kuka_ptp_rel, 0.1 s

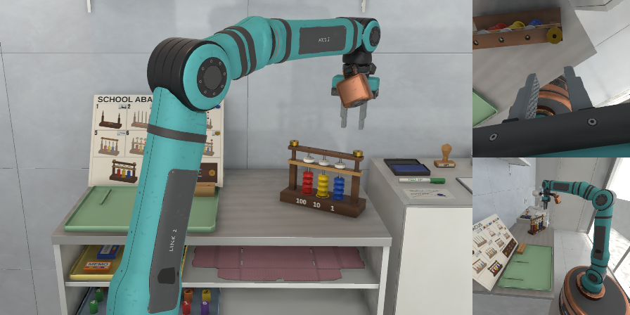R joints 28 11 81 0 89 160, 686 -332 261, 0 0 -100, -13 -99 0, 34. Camera -659 -412 599, 91 27 -31, 28 -96 0

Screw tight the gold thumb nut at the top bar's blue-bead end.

PTP_REL {A1 0.00, A2 -1.08, A3 0.81, A4 0.00, A5 0.29, A6 0.00}
